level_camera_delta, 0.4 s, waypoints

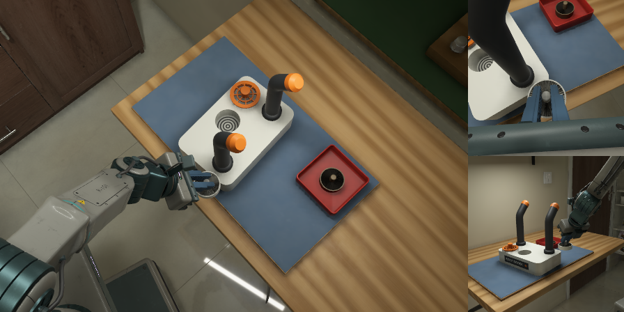R -61 1006 314, 61 76 23, 37 -1 -93, 12. Camera 1146, 0 94 35, 100 0 0

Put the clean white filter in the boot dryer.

R458492577500502501488
